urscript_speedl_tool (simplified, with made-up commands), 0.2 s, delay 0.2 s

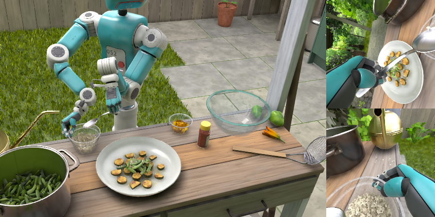R -287 855 1034, 19 56 -80, -98 17 -11, 0, tips 10 27 81, 14 33 83, 2 32 82, -9 29 80, -18 30 72. L -119 744 1028, 27 96 3, -2 -3 100, 0, tips 8 -31 78, 13 -25 74, 3 -22 51, -7 -26 68, -13 -25 36. Camera 919, 3 57 82, 100 -6 0

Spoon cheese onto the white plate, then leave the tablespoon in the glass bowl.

right: speedl(in_tool([0.000, 0.000, 0.000, 0.00, 0.00, 0.00]), a=5)
right: rq_move(255)
right: set_thumb([0.000, 0.000, 0.000])
right: set_index([0.000, 0.000, 0.000])
right: set_middle([0.000, 0.000, 0.000])
right: set_ring([0.000, 0.000, 0.000])
right: set_little([0.000, 0.000, 0.000])
left: speedl(in_tool([0.023, -0.010, 0.049, 0.08, 0.05, 0.07]), a=5)
left: rq_move(255)
left: set_thumb([0.000, 0.000, 0.000])
left: set_index([0.000, 0.000, 0.000])
left: set_middle([0.000, 0.000, 0.000])
left: set_ring([0.000, 0.000, 0.000])
left: set_little([0.000, 0.000, 0.000])
